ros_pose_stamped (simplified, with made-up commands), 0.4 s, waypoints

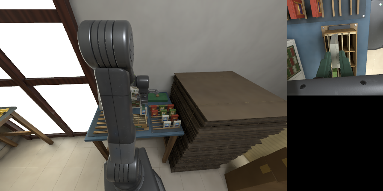R 385 -202 1003, 0 0 -100, -96 27 0, 15. Base. Camera -89 -30 1530, 73 -26 -63, -34 -94 0
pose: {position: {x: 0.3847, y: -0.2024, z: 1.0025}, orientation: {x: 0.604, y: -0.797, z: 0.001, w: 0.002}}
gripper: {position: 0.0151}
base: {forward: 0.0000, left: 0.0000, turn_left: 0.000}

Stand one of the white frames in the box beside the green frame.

pose: {position: {x: 0.4154, y: -0.1331, z: 0.9957}, orientation: {x: 0.604, y: -0.797, z: 0.000, w: -0.001}}
gripper: {position: 0.0083}
